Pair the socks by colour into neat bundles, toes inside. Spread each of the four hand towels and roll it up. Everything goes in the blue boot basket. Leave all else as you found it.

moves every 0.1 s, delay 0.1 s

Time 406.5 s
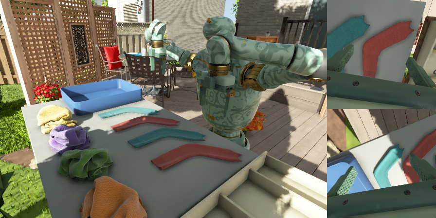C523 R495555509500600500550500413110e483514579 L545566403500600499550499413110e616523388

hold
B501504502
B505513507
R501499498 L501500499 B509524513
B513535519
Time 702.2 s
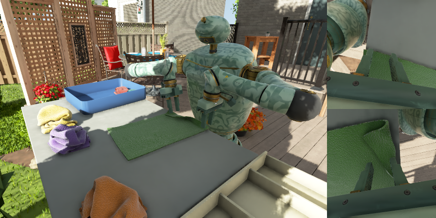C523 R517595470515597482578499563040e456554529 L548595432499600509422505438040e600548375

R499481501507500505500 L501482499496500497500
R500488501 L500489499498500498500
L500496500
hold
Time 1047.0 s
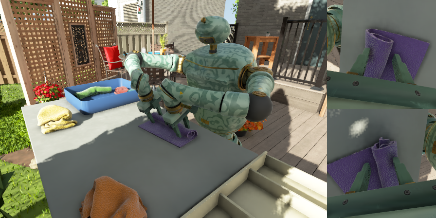C523 R494601458530592525565461565047e462538514 L521602425531592524432539437048e572554382

R494498495496500505500 L494499494496500505500
R495495496495500507500 L496495496495500506500
R497491497493500509500 L498491498493500508500
R499488499492500510500 L499488499492500510500
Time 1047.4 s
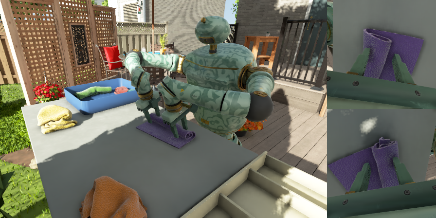C523 R491600456522596518568472568047e462535516 L519600423522596517429528435048e573553382

R499488500491500510503 L499488500492500510503
R503490502491500511500 L503491502491500511500
R507492504491500512504 L506493505491500512500
R508493506491500512500 L508493506491500512500
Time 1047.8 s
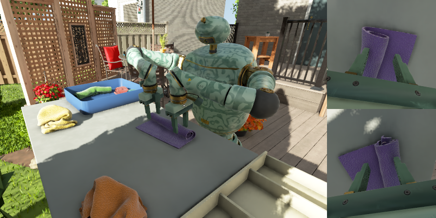C523 R492595456506600505571493570051e461530520 L519596423506600504426507433051e577550380

R508493506491500511500 L509494506490500511500
R508493506491500511500 L509494507490500511500
R508493506491500511500e504486504 L508494506492500511500e504498499
R506496504494500507500 L505496504495500507500
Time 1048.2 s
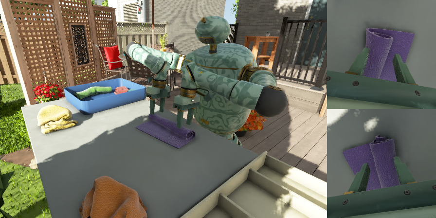C523 R495593459488599490570515569051e462525523 L523593426488599490427484433051e581548379

hold
R500500500
hold
R501501501500500501503 L501501501500500500510
